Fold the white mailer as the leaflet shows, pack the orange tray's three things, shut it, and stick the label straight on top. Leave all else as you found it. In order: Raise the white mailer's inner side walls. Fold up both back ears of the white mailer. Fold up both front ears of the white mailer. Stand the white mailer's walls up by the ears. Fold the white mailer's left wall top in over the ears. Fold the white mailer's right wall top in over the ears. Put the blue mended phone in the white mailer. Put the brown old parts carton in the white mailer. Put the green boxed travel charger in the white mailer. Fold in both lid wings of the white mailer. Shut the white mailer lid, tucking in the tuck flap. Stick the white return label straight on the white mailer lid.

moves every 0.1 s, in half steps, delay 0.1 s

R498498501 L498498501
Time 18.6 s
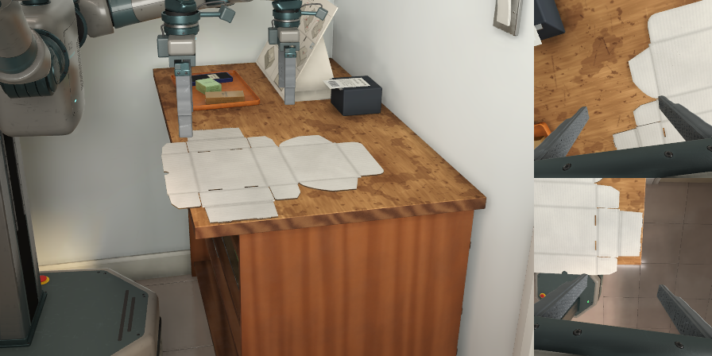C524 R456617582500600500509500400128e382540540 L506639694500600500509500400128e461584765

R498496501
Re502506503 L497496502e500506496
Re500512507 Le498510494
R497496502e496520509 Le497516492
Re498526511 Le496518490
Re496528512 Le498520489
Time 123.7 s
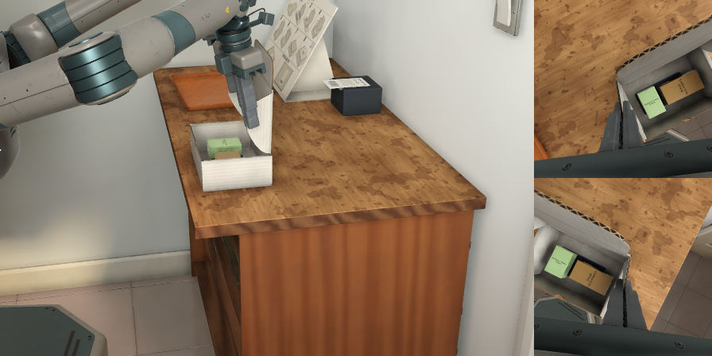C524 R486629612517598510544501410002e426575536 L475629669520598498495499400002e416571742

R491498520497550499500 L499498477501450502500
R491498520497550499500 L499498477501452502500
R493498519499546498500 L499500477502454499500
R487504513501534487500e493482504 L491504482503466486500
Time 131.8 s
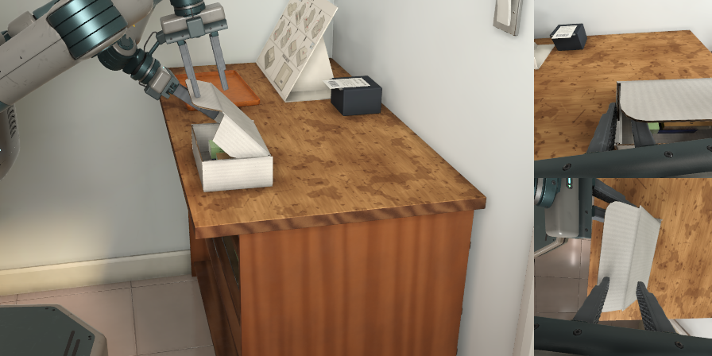C524 R464616627520598504596479520049e421559545 L462639662576563517528493404022e417561727

L440446529486506545500
L463450550484508541500
L492454566483510537500e441522623
L539468568484512534500e458542610
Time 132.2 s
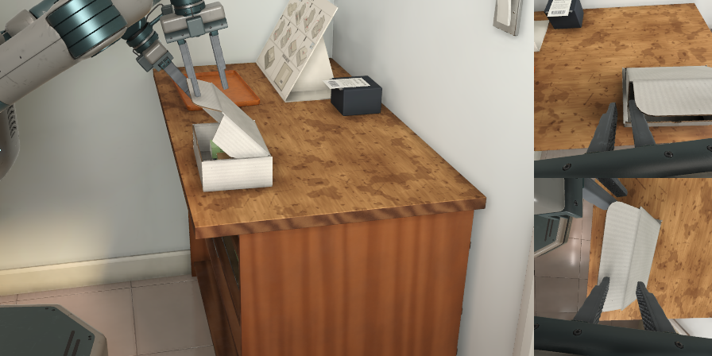C524 R464615627520598504596479520049e421559545 L453630667557582509526492404022e406558746

L578480559483512532500e481554578
L606492537483512532500e511560540
L617500513482512531497e535558504
L615510476478512528497e556554469
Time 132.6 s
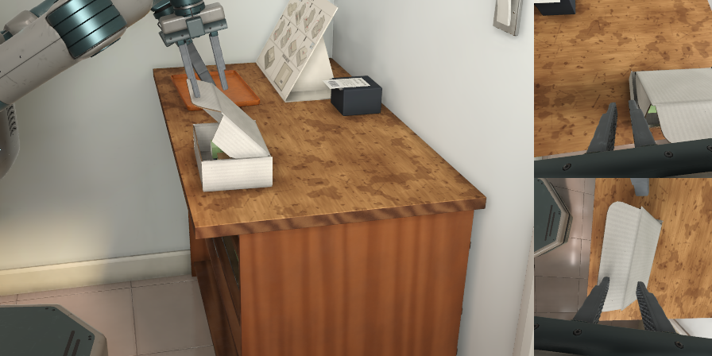C524 R464616627520598504596479520049e421559545 L465627676540591497522487403021e405567756

L610516442477512527493
L604522415474512526500
L598526397472510527495
L587534388469510527500
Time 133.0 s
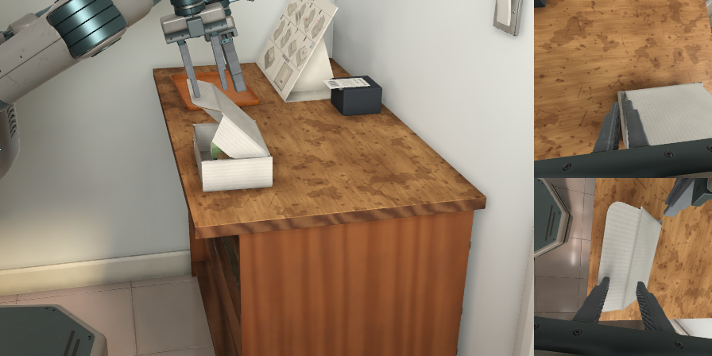C524 R464616627520598504596479520049e421559545 L482630668524595482519478404004e417575745

L573540380469510527495
L555550375469510527500e571574384
L537558372471510525500e562574385
L520572383476508522500
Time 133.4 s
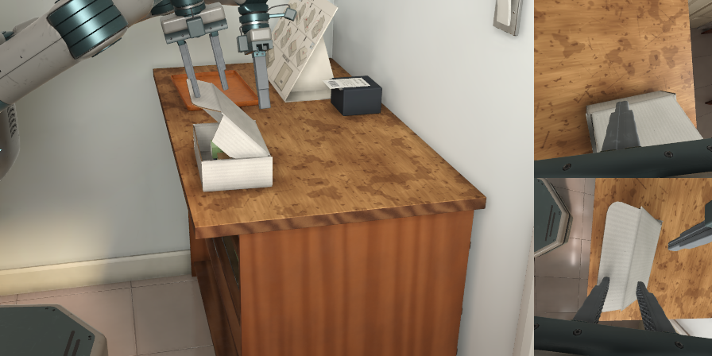C524 R464616627520598504596479520049e421559545 L495636649507594465518465408000e428586728

L508582400484506515500
L499580427
L495568451495502503500
L494542473
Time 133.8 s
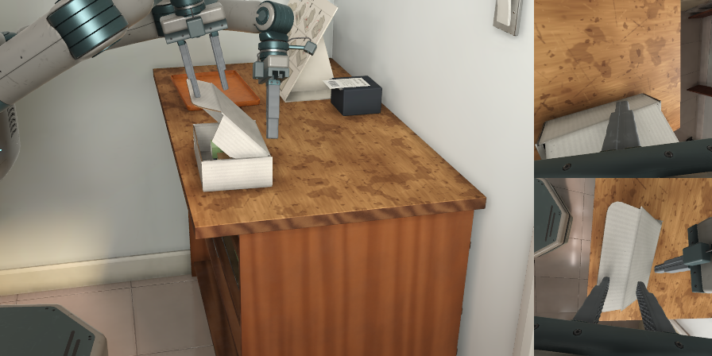C524 R464616627520598504596479520049e421559545 L497649634498590457518458411000e433596718

L495522489
hold
hold
hold
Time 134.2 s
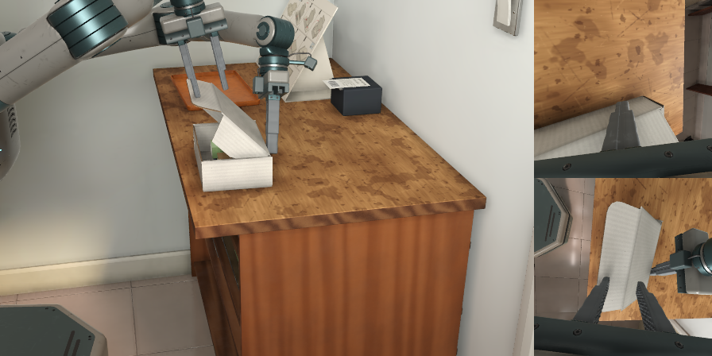C524 R464616627520598504596479520049e421559545 L496653632497590456518458411000e434598717

hold
hold
hold
L497498502
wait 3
R489514498500500496500
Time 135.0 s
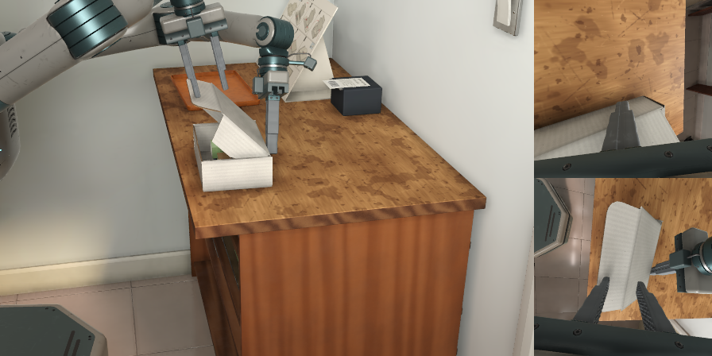C524 R464616627520598504596479520049e421559545 L496653632498590456518458411000e434598718

R481530496501500490500
R478544495504500481500
R481548496506500472500e490508461
R488548496507500462500e487504461
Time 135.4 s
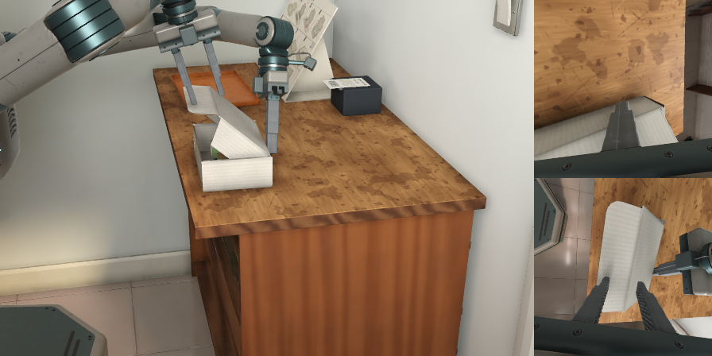C524 R462621627528596506594471519050e420560541 L496653632498590456518458411000e434598718

R493544497508500457500e487504465
R499542498509500451500e491508470
R506538501509498451500
R509532504509498451500
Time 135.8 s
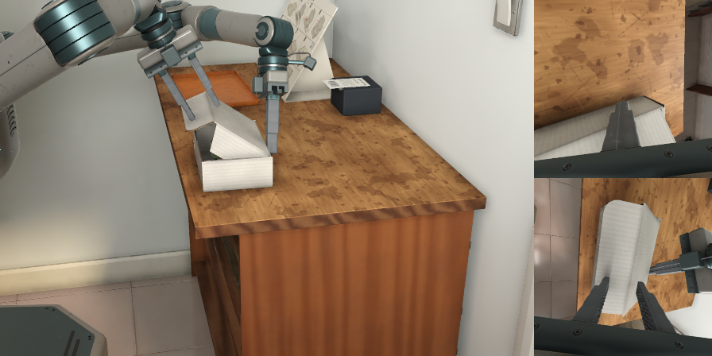C524 R461628626550586510584449517050e418560536 L496653632498590456518458411000e434598718

R512524504509498454500
R513522506508500464500
R513522506507500474500
R508528505
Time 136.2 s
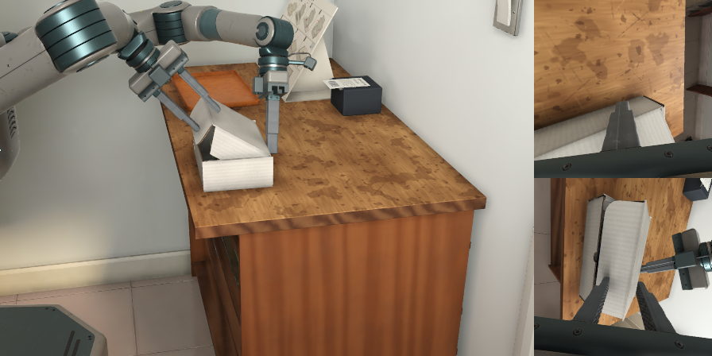C524 R463632627567573514572432514050e420563535 L496653632498590457518458411000e434598718

R499536503
R494548502
R490552499498500501492e520528509
R492542498495500515500e510514505
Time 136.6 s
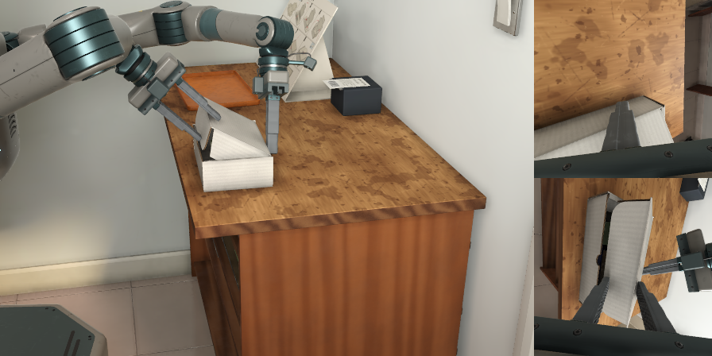C524 R462638627569571514570430514045e422567536 L496653632498590457518458411000e434598718

R493524497492500529500e501498502
R496508498491500541500e497490502
R494506499490500547500e499492506
R490506499491500549500
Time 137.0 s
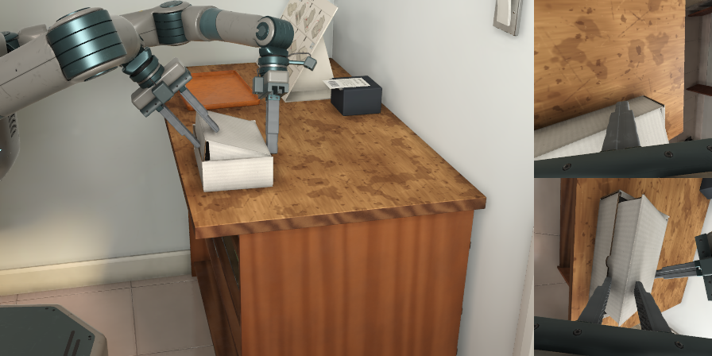C524 R461641626555583511581444517042e422566537 L496653632498590456518458411000e434598718

R484512501492500548508
R481524500493500538500
R483540499496500524507
R486550500
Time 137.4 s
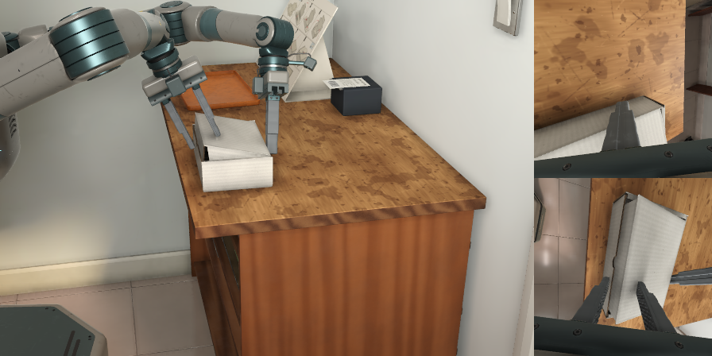C524 R459644626536593507591464519054e423567538 L496653632498590457518458411000e434598718

R490552499499500506500
R493538500
hold
hold
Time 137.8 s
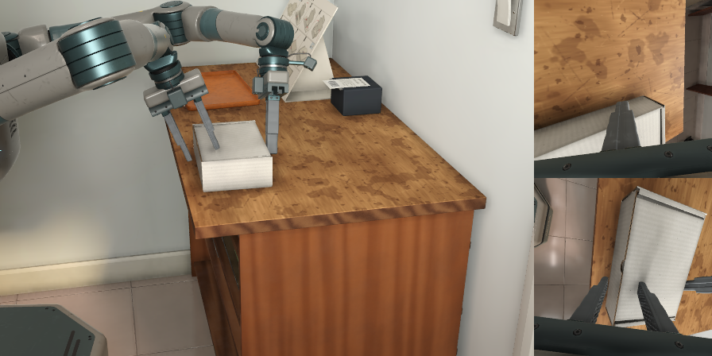C524 R459650626534594507592465519055e425570539 L496653632498590456518458411000e434598718

hold
R494488499504498510500e495500489 L500476507506506494500
R500466496509496518500 L500452514512512490500
R515444490515496528500 L498426527520522483500
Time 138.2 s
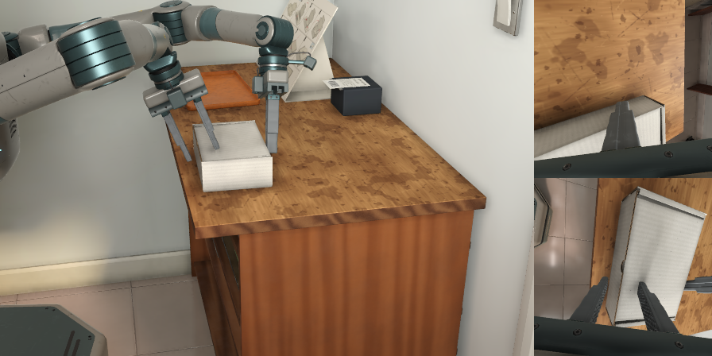C524 R458649626531595509593468519054e425570537 L496651633498591458515459410000e434596717

R539428483521496534487 L489414538528528480500e487426483
R565432475525496536500 L472420553530532476500e479422508
R585440470526494538477 L453434568533534477500e470426535
R593450467525494536500 L438450582532534475500e467434559
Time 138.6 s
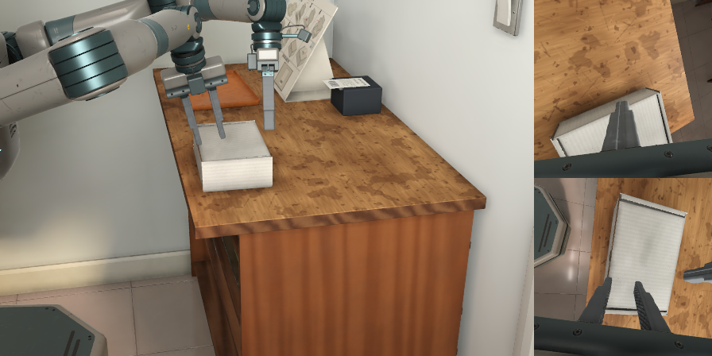C524 R467639622512597521597484518023e424575531 L493638640504596473496473404000e430584719

R593454467523494533486 L431458589531534478500
R577464472519496526500 L432462591530534476500
R558472480515496519492 L443468593531534478500
R536484489509498511500 L470476595533534477500
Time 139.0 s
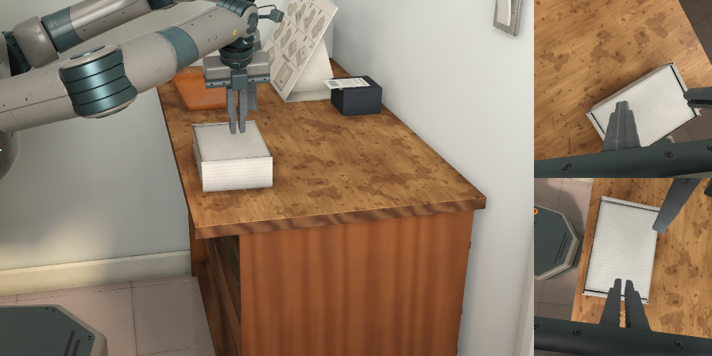C524 R480633618495595532598498520000e427581533 L483632654514598488475491403000e424575731

L501484599533532477510e471476544
R504496500 L529492602533532477500e479488537
L548494605533534477509e480494536
L555498605533534477500e483502537
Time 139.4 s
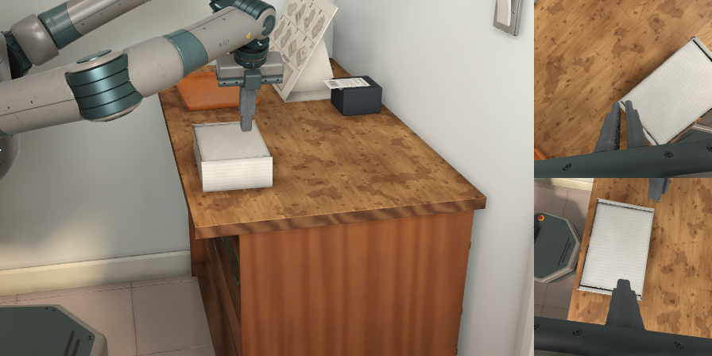C524 R483632617493594534598500520000e428582534 L485631670526597501458512410018e419572738

L559498604532534475508e483504540
L561498603532534475500e482508542
L561498603532534475504e481512545
L563498602532534475500e480514546
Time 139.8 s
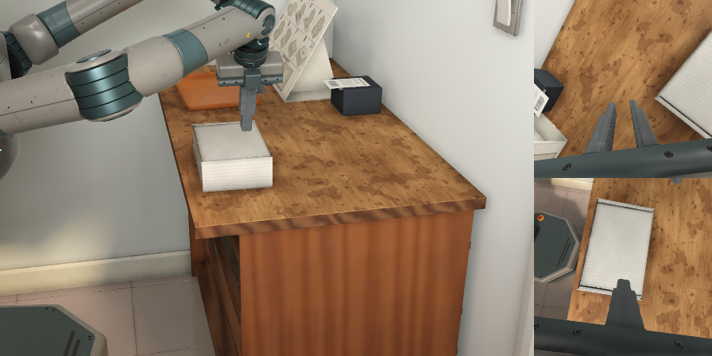C524 R483632617493594534598500520000e428582534 L495631686539591512445533423030e416572745

L563500602532532475500e479518549
L564500601532532475500e477520550
L563502602532532475500e477524550
L564500601532534475500e477530553
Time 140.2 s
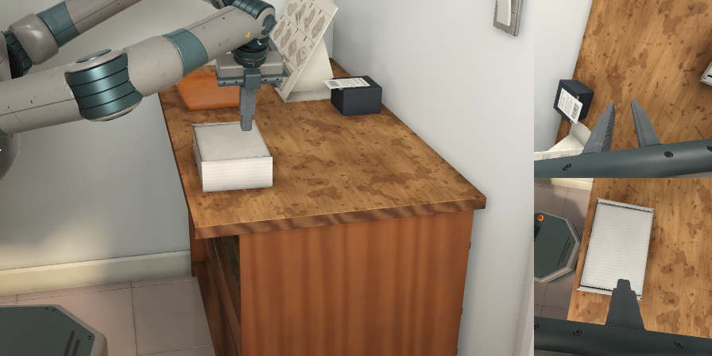C524 R483632617493594534598500520000e428582534 L506631703554583518439553441030e412575753

L564500601532534475500e473530555
L563502600531534473500e473534555
L561508599531534473500e470538557
L552520593531532473500e470546557
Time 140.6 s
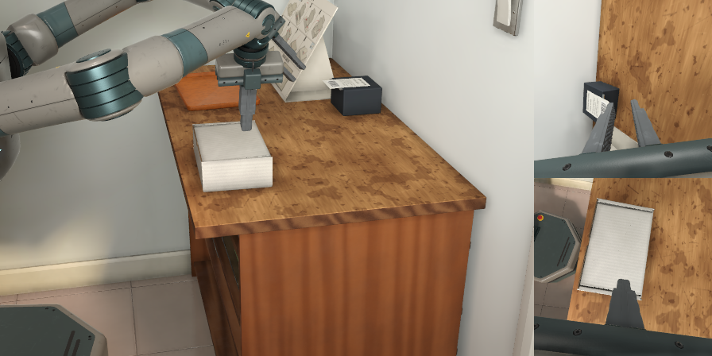C524 R483632617493594534598500520000e428582534 L516632719568571520438569464030e407580762

L540534586530532476500e471548554
L527538568525526479500e475548547
L516536551519520485500
L507524529512512490500
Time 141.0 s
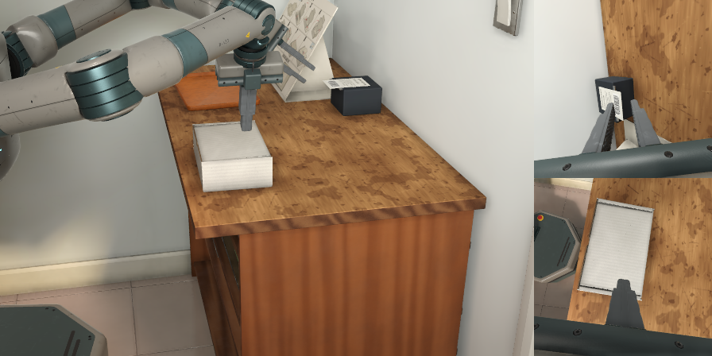C524 R483632617493594534598500520000e428582534 L522638731578560518442580484030e402586771

hold
L499502503
hold
hold
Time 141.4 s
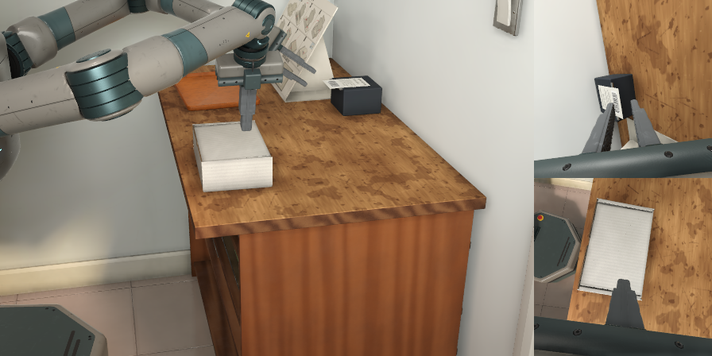C524 R483632617493594534598500520000e428582534 L522639733580558518444582488030e401588772

hold
hold
L499496498
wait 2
L515508509
L533518519
L554528529500502500500
L568530533
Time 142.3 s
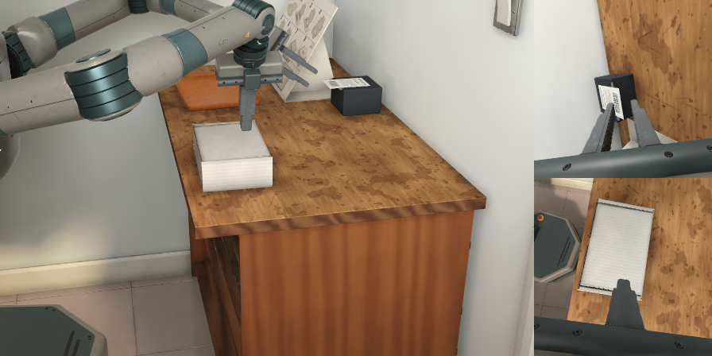C524 R483632617493594534598500520000e428582534 L525641734580558518444582488030e403590771

L567524526
L556514517
L539494509
L524478504e517490478
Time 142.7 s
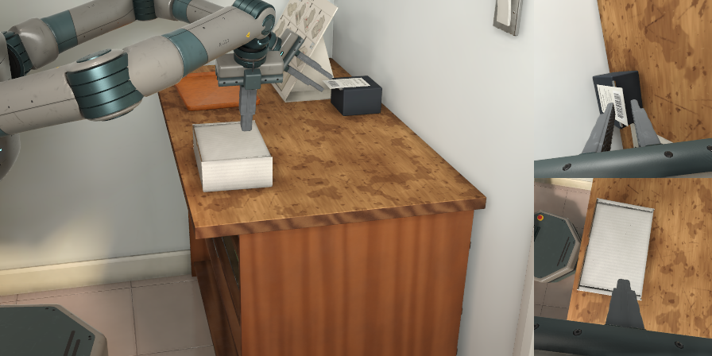C524 R483632617493594534598500520000e428582534 L536645739580558517443582488030e408593767

L511474502
hold
hold
L500498500500500500470
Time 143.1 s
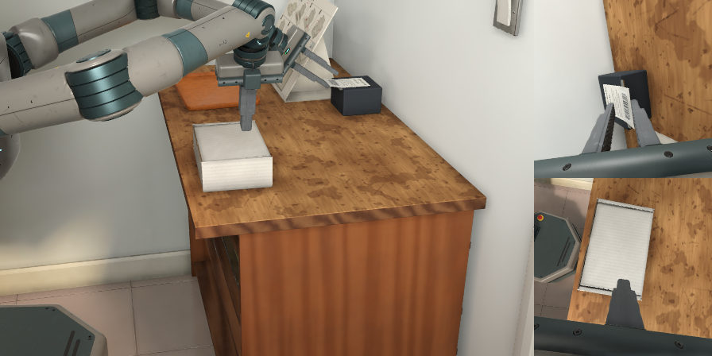C524 R483632617493594534598500520000e428582534 L538642739580558517444582488030e408591766

hold
hold
L499500498
hold
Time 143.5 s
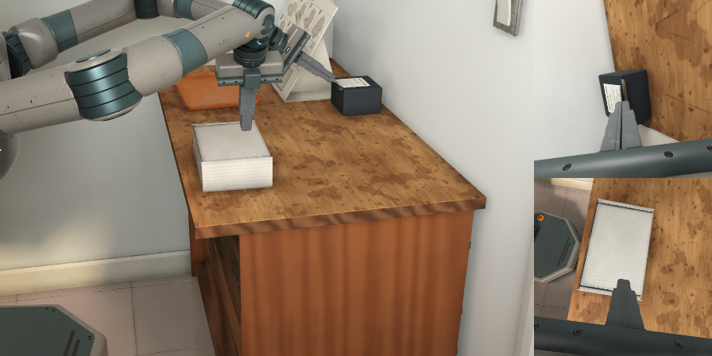C524 R483632617493594534598500520000e428582534 L538642739580558517444582488000e408591766

hold
hold
hold
L493470497
L484440494
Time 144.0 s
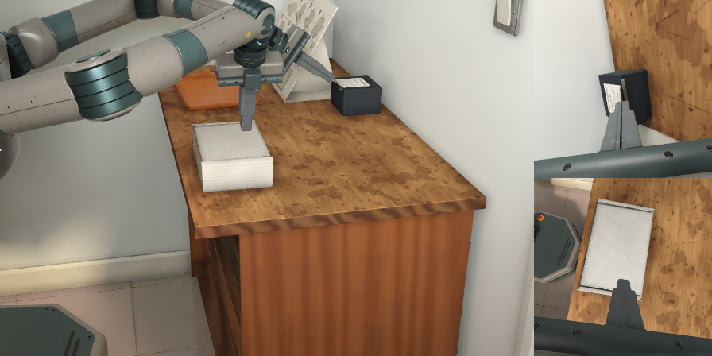C524 R483632617493594534598500520000e428582534 L538642739580558517444582488000e408591766

L469404489
L453390478
L438404459e474446504
L425430434
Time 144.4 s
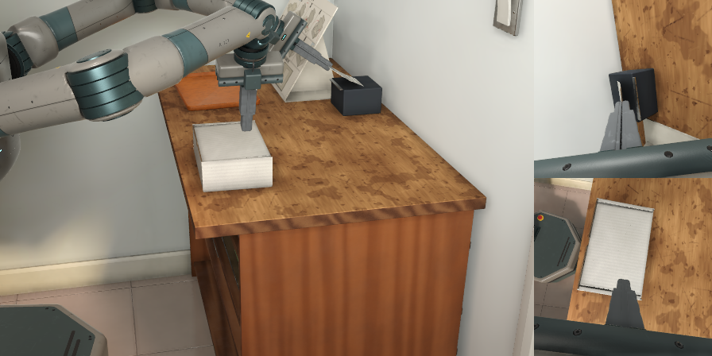C524 R483632617493594534598500520000e428582534 L533629737580558517444582488000e404584767

L416460409
L409480394
L406490386
L404494383e508470476
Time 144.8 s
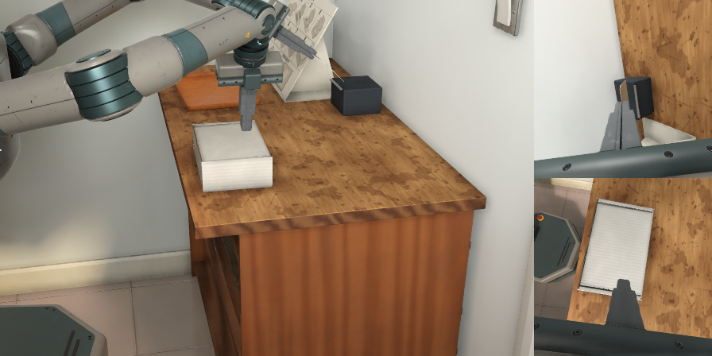C524 R483632617493594534598500520000e428582534 L521622724580557517444582488000e402578767

L403494381e515468467
L402496380e519466459
L407500379e527468450
L412500376e535466435
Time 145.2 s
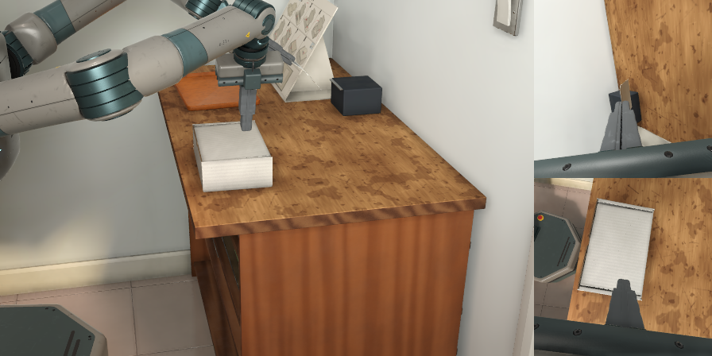C524 R483632617493594534598500520000e428582534 L506621705580557517444582488000e404573762

L420504371e544468420
L427506366e548468408
L432508363e552472398
L435508364e551474390
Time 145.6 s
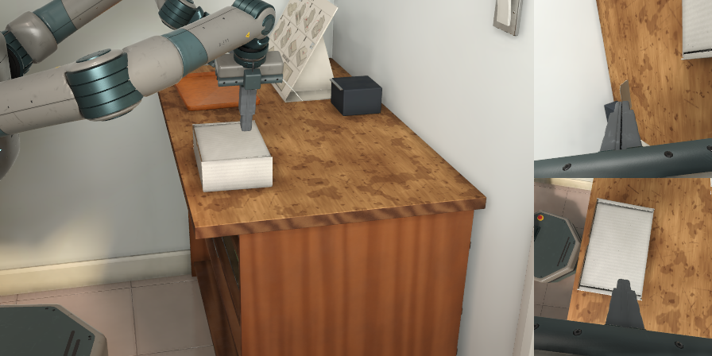C524 R483632617493594534598500520000e428582534 L495622687580557517444582488000e408568753

L435508364e548476382
L435510364e545478377
L435510364e540480370
L435510364
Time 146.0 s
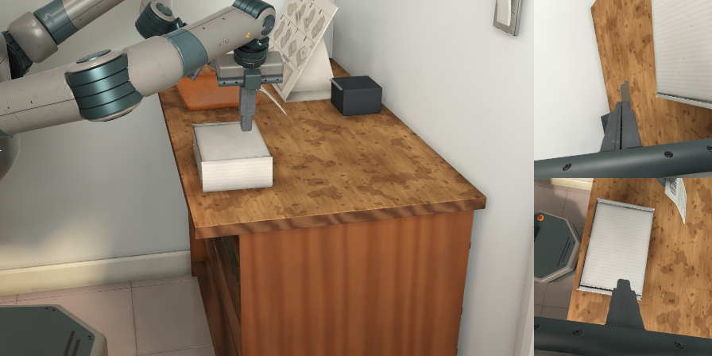C524 R483632617493594534598500520000e428582534 L484624663580558517444582488000e418563730

L437508367
L441508374
L450506395
L460506419
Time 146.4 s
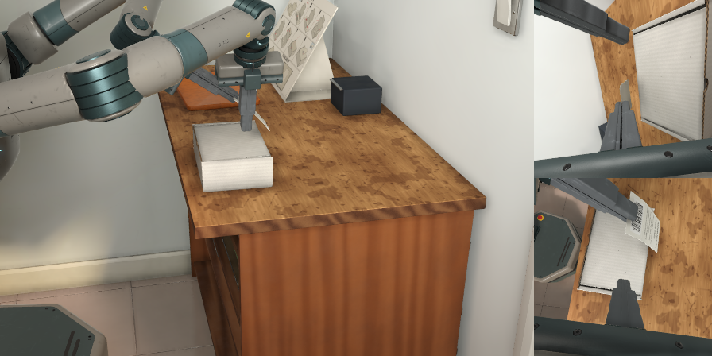C524 R483632617493594534598500520000e428582534 L475625644580558517444582488000e421561713

L474502452
L486500478
hold
hold
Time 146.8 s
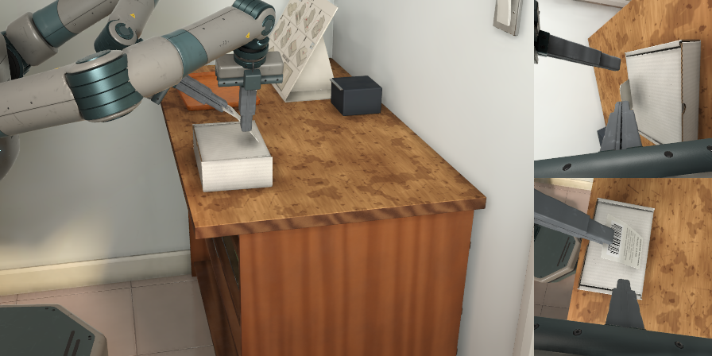C524 R483632617493594534598500520000e428582534 L470626633580558517444582488000e423561702

L498498501500502500500
hold
hold
hold
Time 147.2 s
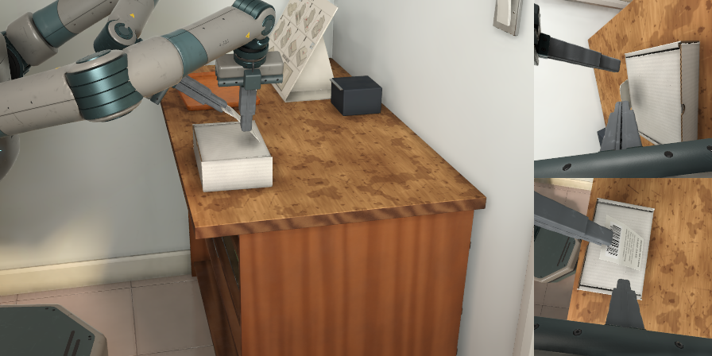C524 R483632617493594534598500520000e428582534 L470626633580558517443582489000e423561702

hold
hold
L498500504
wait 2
L497498502
hold
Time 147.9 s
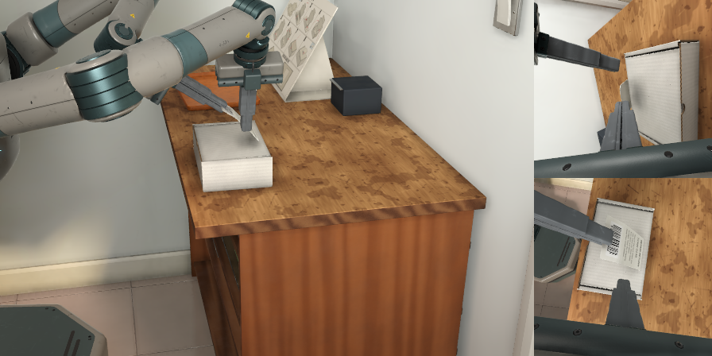C524 R483632617493594534598500520000e428582534 L470626633580558517443582489000e423561703

hold
L503504501500502500500
L504512500500504500500e505506504
L504518500
R498500504497500499500 L497520499
R500502514492502498500 L485526498500502500500
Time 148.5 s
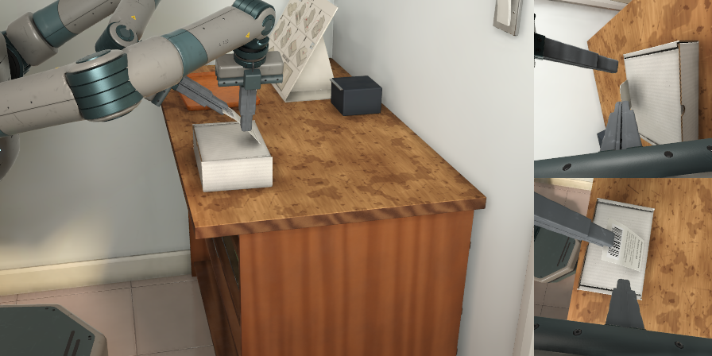C524 R483632617493594534598500520000e428582534 L471628633580558515443582490000e423562703

R502506529482502497500 L475532497
R503512550471502495500 L470538498
R506516565462502493500e525460617 L471542499
R506520572457502492500 L476544499
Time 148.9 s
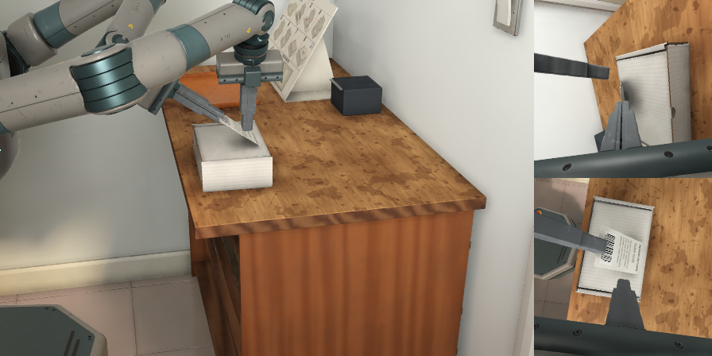C524 R483634621495597524598501519000e431578545 L468633632580558515443582490000e425564700

R506524572458504489500 L480544498
R503542564467502493500 L485542498
R500558552478502495500 L490538499
R498566534 L493526500
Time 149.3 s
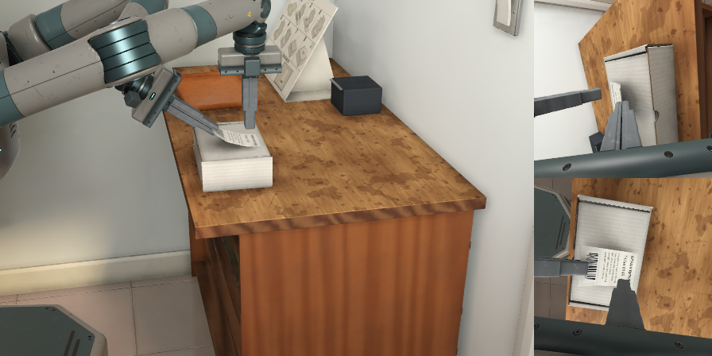C524 R484637632499600505598500518000e433574561 L465640632580558515443582490000e426568698

R497558518 L497512499
R495538508499500498500 L500498500
Re504508502 L503492501499500498510
hold
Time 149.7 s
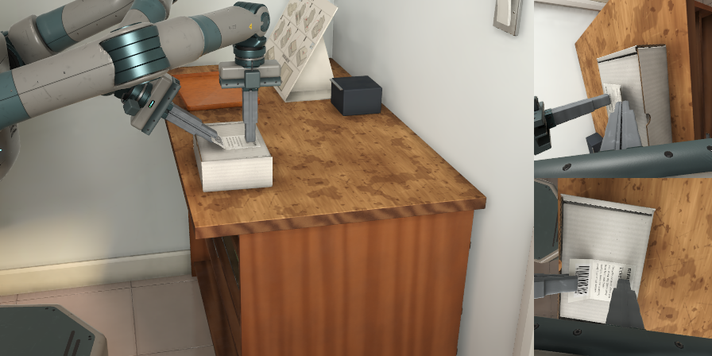C524 R484647636499600500598501518000e436578566 L465643632580558515443582490000e427570697

L503492501
R498506501 L500496500500500500500
L496496500499500503500
L475492497499500513500
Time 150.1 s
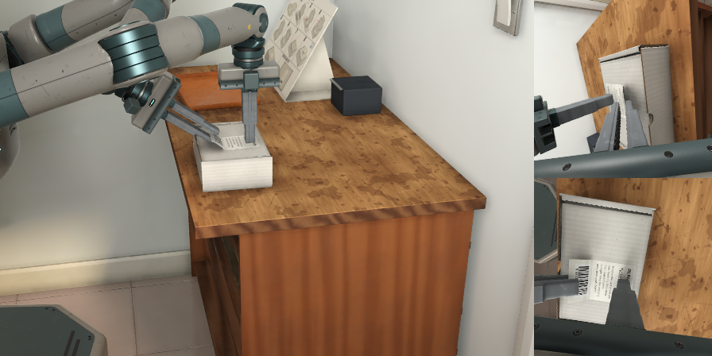C524 R484647636500600500598500518000e435578566 L465642632581557515443582490010e427569698

L451490493495500522500e491486513
L429500488495500529500
L423518487495500529490
L444546490496500524500
